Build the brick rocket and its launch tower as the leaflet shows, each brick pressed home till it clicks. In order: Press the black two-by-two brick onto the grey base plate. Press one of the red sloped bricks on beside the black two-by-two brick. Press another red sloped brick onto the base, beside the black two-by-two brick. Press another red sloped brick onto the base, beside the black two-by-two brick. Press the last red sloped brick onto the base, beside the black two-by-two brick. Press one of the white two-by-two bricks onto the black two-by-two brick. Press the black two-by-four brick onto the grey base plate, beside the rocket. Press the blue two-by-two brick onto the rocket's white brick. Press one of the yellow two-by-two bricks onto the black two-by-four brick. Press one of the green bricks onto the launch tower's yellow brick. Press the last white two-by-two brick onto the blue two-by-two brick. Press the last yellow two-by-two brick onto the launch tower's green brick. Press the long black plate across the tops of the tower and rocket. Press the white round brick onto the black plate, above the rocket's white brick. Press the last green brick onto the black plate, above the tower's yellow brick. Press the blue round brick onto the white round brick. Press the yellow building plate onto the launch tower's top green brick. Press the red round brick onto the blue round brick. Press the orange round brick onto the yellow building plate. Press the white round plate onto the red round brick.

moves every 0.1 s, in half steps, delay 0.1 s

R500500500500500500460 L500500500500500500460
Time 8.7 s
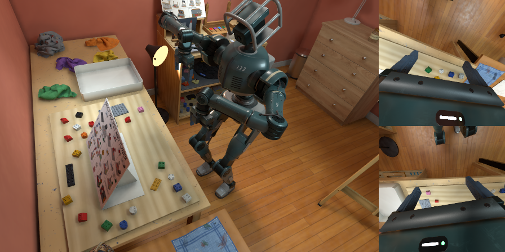C545 R504683530500600501558500419110e477639599 L525708449499600500558500419110e593661415

R491502513499502502460 L513496492499498502460
R477502533495504507460 L533488482497496505460
R462504554492506511460 L555480470493494510460
R451504569490508515461 L574476462491494513461
R443506577489512519500 L580472456488492514500
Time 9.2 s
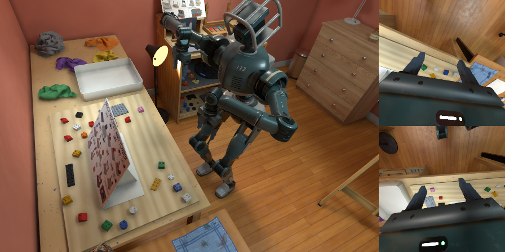C545 R498684539494600496556500417075e479643609 L534705444494600496561500421075e601660413

R441506580487512522500 L582472453488490514500
R439506582488512524500 L582472453487488515500
R439504582488514524500 L585470452484488516500
R439504582488514524500 L585470452484488516500
R439504582490514525500 L584470451485488514500
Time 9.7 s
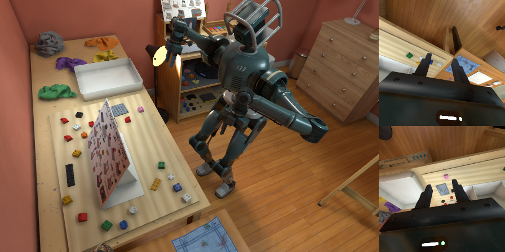C545 R481685561473595486545499411049e491659636 L557697431480596482569500427050e633662415

R442506579491512523500 L582470453485490514500
R446508572493510520500e569562544 L584472451485490514500
R458512559495506514500 L582474453486490512500
R471518538497504508500 L574476457489492509500e575534563
R482516522 L561488465492494504500e553530550
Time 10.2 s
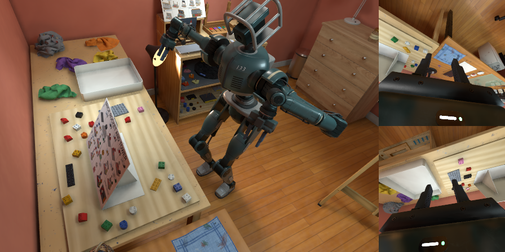C545 R468688579456588482538499407049e510676651 L580689418470589467575501434050e663669430

L545502475496496502500e540524541
R499502502 L525508486
hold
hold
L500500500
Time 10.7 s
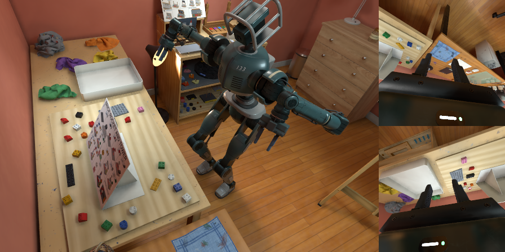C545 R466689581456588482537500407049e514678652 L588689414469588464577500436050e672674439

B501499502
B504495506
B508490511
B511485516
B515480522
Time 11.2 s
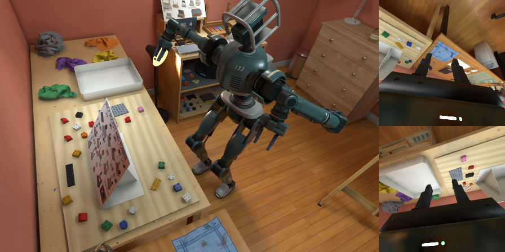C545 R462689579456588481539500408049e509678651 L588689414470588463578500438050e672674441

B519476527
B522473531
B524470534
B526468537
B527466539
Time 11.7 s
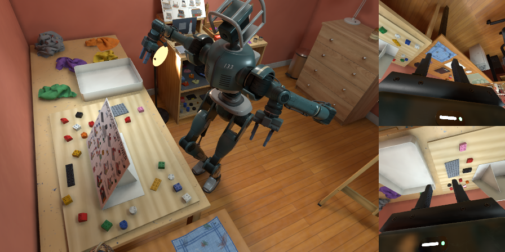C545 R441689569458588476549500413049e482678646 L584689420475588460585500447050e665674454

B528465541
B528465541
B528465540
B528466539
B527467538
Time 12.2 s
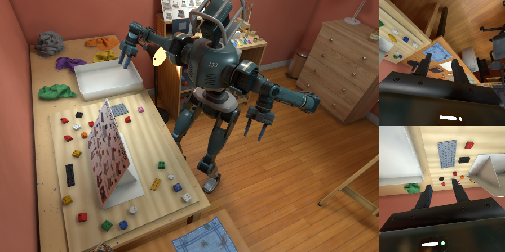C545 R415689551463588470562500422049e443678634 L579689426481588456592500461050e654674472

B524470535
B522472532
B519476528
B516480524
B512484519
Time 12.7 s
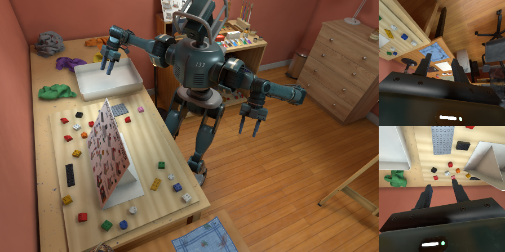C545 R396689534467588466571500430049e413678619 L575689430487588454596500472050e643674486

B509488513
B505493507
hold
hold
hold
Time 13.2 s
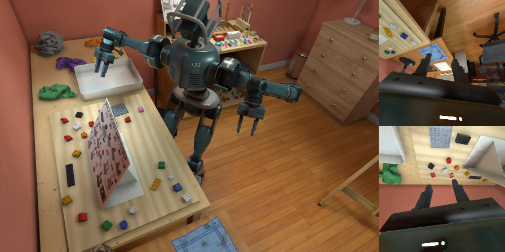C545 R392689529468588465574500432049e403678613 L574689431488588454597500476050e639674490

E487510
E463527
E441543
E435547
E451536
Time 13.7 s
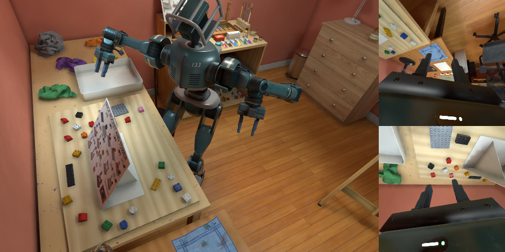C545 R392689529468588465574500432049e403678614 L574689431488588454597500475050e639674490

hold
hold
hold
hold
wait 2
R490496479503514497500
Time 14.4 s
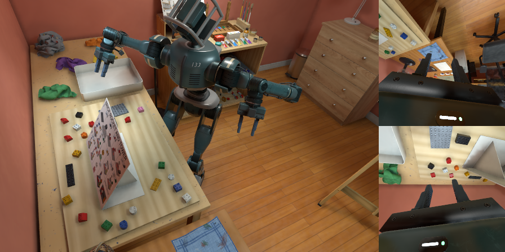C545 R392689529468588465573500432049e403678614 L574689431488588454597500475050e639674490

R478490454507528493500
R467486428508544489500
R461486417510556484500
R458486414510564481500
R459484416507566482500
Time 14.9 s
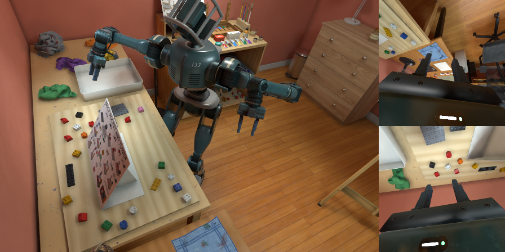C545 R385687516467592481549499413049e392664595 L574689431488588454597500476050e639674490

R465484418504566482500e486446388
R468486421503564480500e497450397
R471484421500564480500e504460401
R475484420497566480500e510474401
R481484420493566482500e514480405
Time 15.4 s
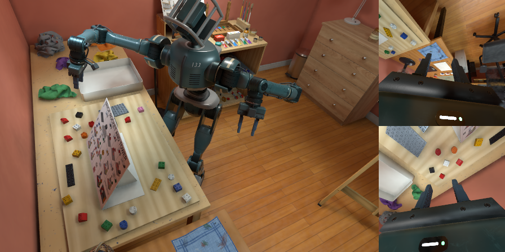C545 R375683493480598503489501401049e388650564 L574689431488588454597500476050e639674490

R488484418490566482500
R499482418488564483500
R509482416486564483500
R520480416484566485500
R529480419483566486500
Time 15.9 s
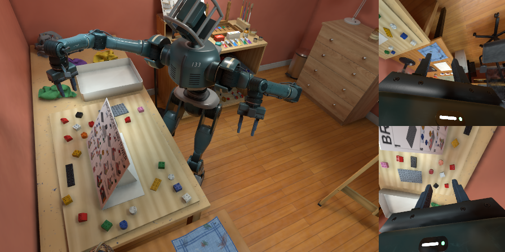C545 R374678471499600501433500426049e394646539 L574689431488588454597500476050e639674490

R540480425481564490500
R549480430480566492500
R557480436479566493500
R563480438479566496500
R569482444479566499500
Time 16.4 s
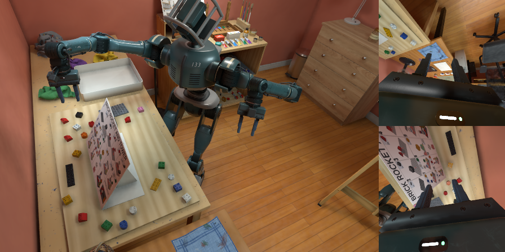C545 R385673450504598482402500479049e400644529 L574689431488588454597500476050e639674490

R573482451480564500500
R577482455479564502500e517472491
R581480454479566505500
R586480455480568509500
R587482454483566509500
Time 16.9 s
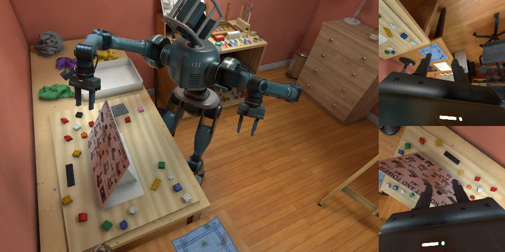C545 R406668437485593466408500539049e404638527 L574689431488588454597500475050e639674490

R586484455486558509500
R576488462489546509500
R559500471493526507500
R541510481
R518510490
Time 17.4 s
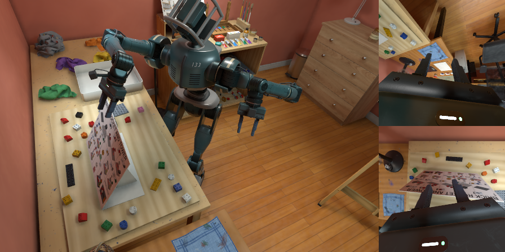C545 R427665426462587468435500576049e421631512 L574689431488588454597500476050e639674490

hold
hold
hold
R483514514503498497500
R464530532504494496500
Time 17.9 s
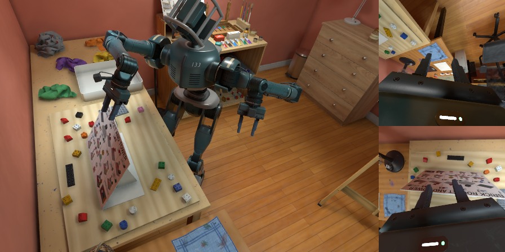C545 R429666425462587468435500576049e423632511 L574689431488588454597500475050e639674490

R444546546506488494500
R436554555507486493500
R430558558507484493500
R431558559508482491500
R433558560508482491500
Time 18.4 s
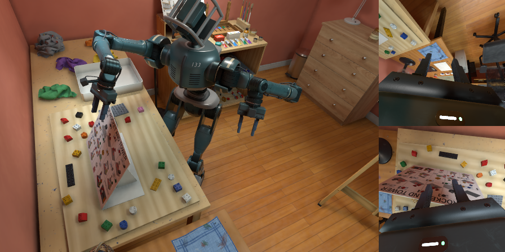C545 R413680438471590469426499568049e406638524 L574689431488588454597500475050e639674490

R433560560510482493500e451532567
R433560563511480491500
R434558565511480491500
R436558566513480493500
R439558569513480493500
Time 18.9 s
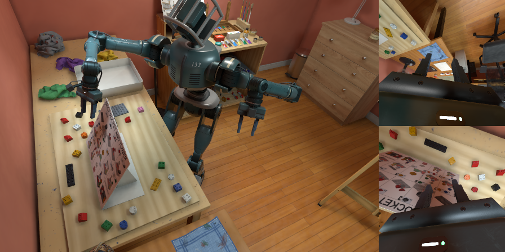C545 R395696455483595473415500553049e392648543 L574689431488588454597500475050e639674490

R440560570513480493500
R442560571514480494500
R443558573513480496500
R446558573513480496500
R447558577513480496500
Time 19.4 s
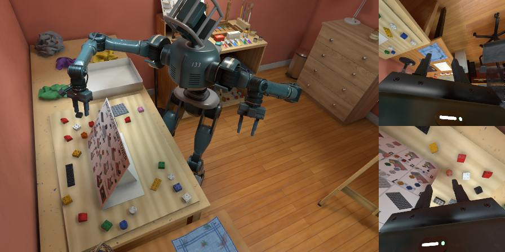C545 R379712475493598483407500536049e387658558 L574689431488588454597500475050e639674490

R449558578513480496500
R450558580511482497500e499514544
R452558581513482498500
R453556580511482500500
R452558581513484498500
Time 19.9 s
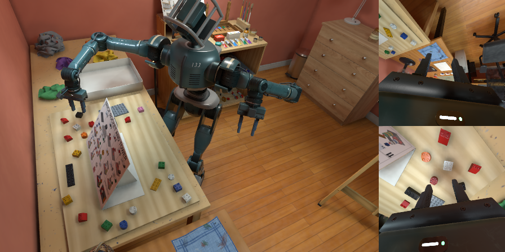C545 R365728497499600493402500518049e386663571 L574689431488588454597500475050e639674490

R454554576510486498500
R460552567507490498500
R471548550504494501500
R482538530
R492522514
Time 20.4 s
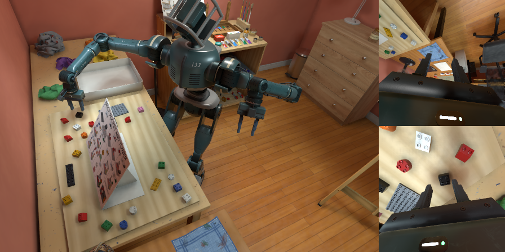C545 R355742514500600500400500508049e387668579 L574689431488588454597500475050e639674490

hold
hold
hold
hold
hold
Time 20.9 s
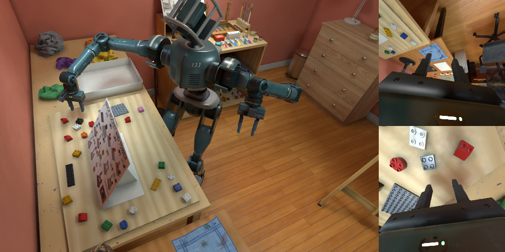C545 R355744515500600500400500508049e387668580 L574689431488588454597500475050e639674490

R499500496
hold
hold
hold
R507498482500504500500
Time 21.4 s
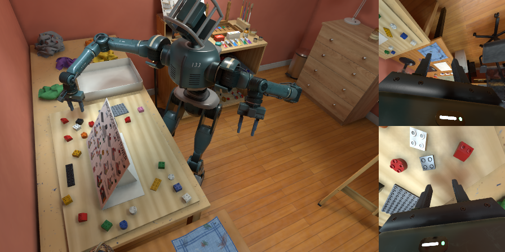C545 R355744515500600500400500508049e387668579 L574689431488588454597500475050e639674490

R514496463500508500500
R518494450500510500500
R519496449500510500500
R516500455500508500500
R511506469500506500500
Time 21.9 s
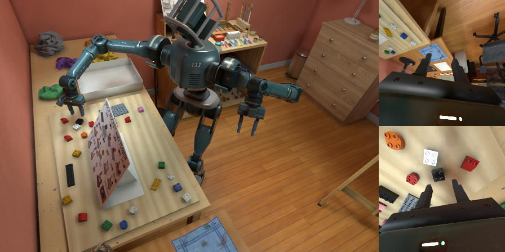C545 R359743504500600500401500516049e386668572 L574689431488588454597500476050e639674490

R505506483
hold
hold
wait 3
R500500503
hold
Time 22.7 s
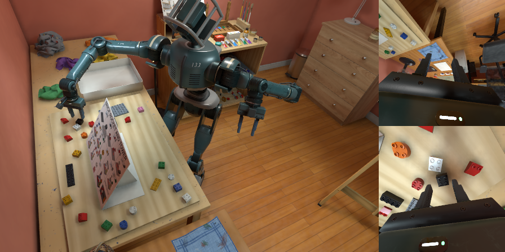C545 R360744501500600500402500517049e386668568 L574689431488588454597500475050e639674490

hold
hold
R499520501
R499540504500502497496
R499544504e498506487
R500536500500500500492
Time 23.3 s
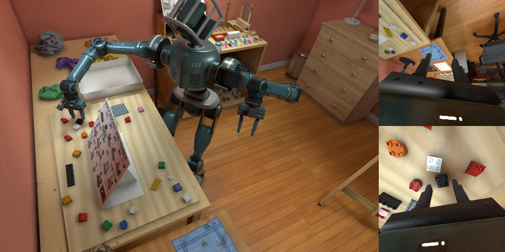C545 R359748502501600500402501518049e386670568 L574689431488588454597500475050e639674490

R499522499
R500514500
R500506500
hold
hold
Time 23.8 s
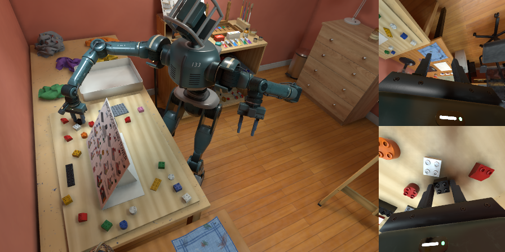C545 R359754502501600500402501518041e386671566 L574689431488588454597500475050e639674490

R500500500500500500460
hold
hold
hold
hold
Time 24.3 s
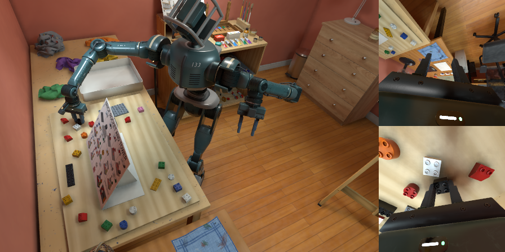C545 R359754502501600500402501518031e386671566 L574689431488588454597500476050e639674490

hold
R507478504500496500500
R516456510500488500500
R533456521500478500500
R550470532500470500500
R556484537500466500500
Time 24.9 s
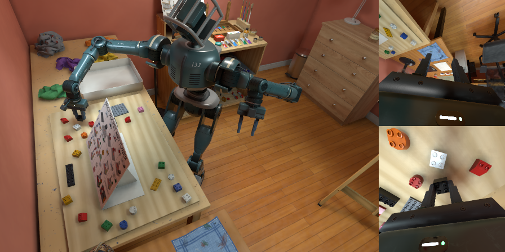C545 R363747504500600500400500509031e386668571 L574689431488588454597500476050e639674490

R557490536501464499500
R556492535501464499500
R554494533500464500500
R554496533500464500500
R556496535500464500500
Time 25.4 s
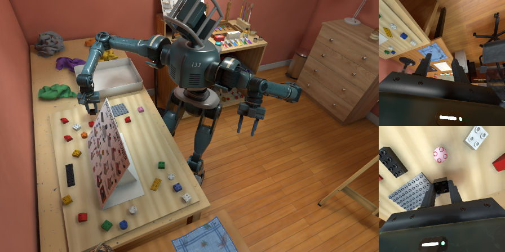C545 R378744514500600500403500476031e389669585 L574689431488588454597500475050e639674490

R557496536501466499500
R554500533501470499500
R544508526500480497500
R533516521500488500500
R517522511500494500500
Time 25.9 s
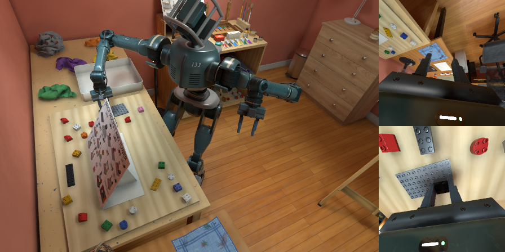C545 R393744522500600500414500449031e392670595 L574689431488588454597500475050e639674490

R506522503
R500514500
hold
hold
R499506501
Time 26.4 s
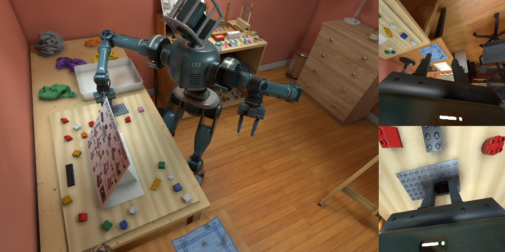C545 R395748524501600500415500447031e392670596 L574689431488588454597500475050e639674490

R499514504501500499500
R500514503
R500510500
R500508500
R500508500
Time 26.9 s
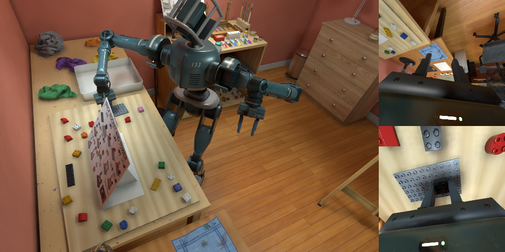C545 R395750524501600501415501447031e392670595 L574689431488588454597500475050e639674490

R500510500
R500512500
R500516503
R501518504501500499500
R501514504
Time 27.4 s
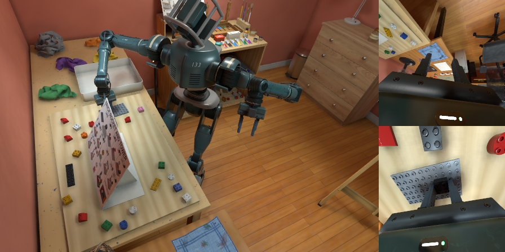C545 R395752524501600500415501447031e392671595 L574689431488588454597500475050e639674490

hold
R500508503
R501502501
R500502500
hold
R500502500500500500500
hold
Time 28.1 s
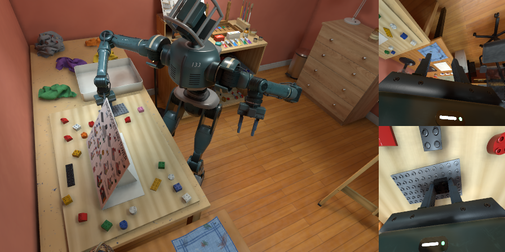C545 R395752524501600500415501447031e392671594 L574689431488588454597500476050e639674490

hold
R501502501500500500512
hold
R500500500
hold
R500494500
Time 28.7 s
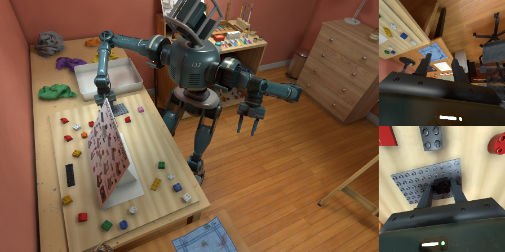C545 R395752525501600500415501447043e392671595 L574689431488588454597500475050e639674490

R500470500500498500500
R503448497500492500507
R522450488500468500500
R545464480500444500500
R553480477500432500500
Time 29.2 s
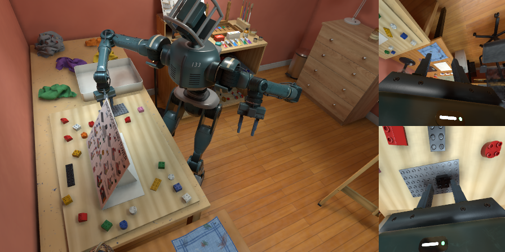C545 R397744524501600500422501438043e392670596 L574689431488588454597500475050e639674490

R555492475500430500500
R552498475499430501500e485490458 Le501500499
R551500477499432501500
R552498475500432500500
R556502477500430500500
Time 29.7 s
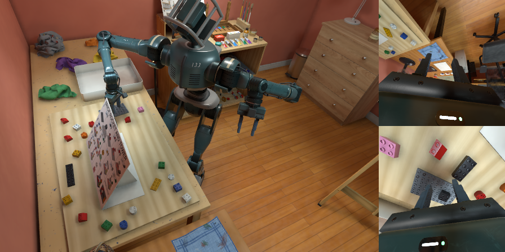C545 R411741517500600500475500403050e389668587 L574689431488588454597500476050e639674490

R553504477500436500500
R549506478500444500500
R541512481500460500500
R530518487500474500500
R515512493
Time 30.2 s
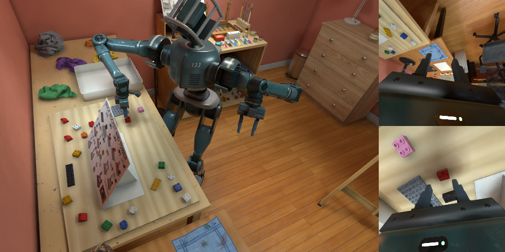C545 R425742511500600500530500405050e386668572 L574689431488588454597500476050e639674490

R504504499
hold
hold
R499518501
R497536503500500500495
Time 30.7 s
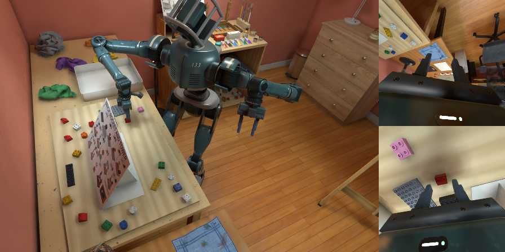C545 R427744510500600500535500406050e386668570 L574689431488588454597500475050e639674490

R497540503
R497534500500500500495
R500524500
R500514500
R500506500
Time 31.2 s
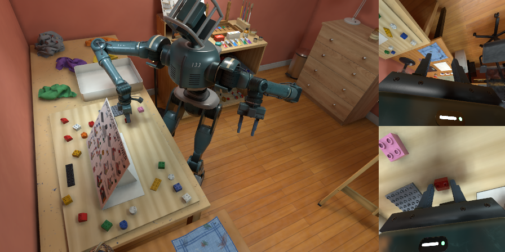C545 R426753511500600500535500406041e386671568 L574689431488588454597500476050e639674490

hold
hold
R500500500500500500460
hold
hold
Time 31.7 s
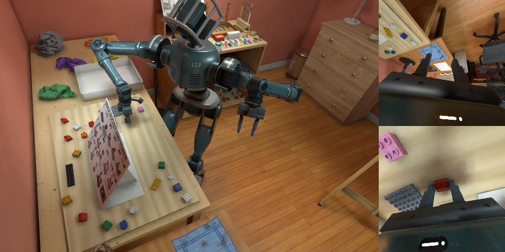C545 R426754511500600500535500406032e386671568 L574689431488588454597500475050e639674490

hold
hold
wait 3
R497476500e499486507
R490450502500498500500e499478521
R467440502500494500500e503478542
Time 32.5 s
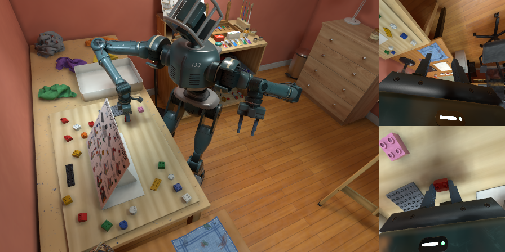C545 R426750511500600500535500406031e386670569 L574689431488588454597500475050e639674490

R439440505500490500500e506484556
R420456511501488499500e509492562
R407474515501486499500
R403492520500486500500
R404504524500486500500
